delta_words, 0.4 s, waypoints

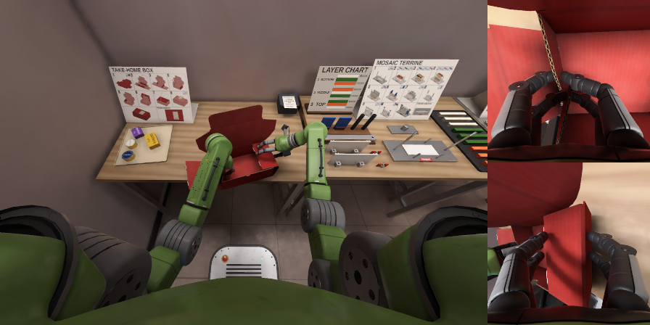R 108 642 474, -63 75 21, 78 59 22, 60, tips 18 -40 152, 18 37 148, -18 42 148, -18 -52 150. L -98 690 392, -5 98 18, 97 0 23, 0, tips 19 -6 137, 18 -20 145, -18 -8 140, -18 6 140. Base. Head 0 57. Camera 726, 0 84 54, 100 0 0

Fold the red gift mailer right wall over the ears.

R left 1 away 1 tipaway 0 close 19t500516495i500497500m500497500r500523500 L down 7 near 1 tipaway 0t500494497i500513496m500513494r500490496 B500500500
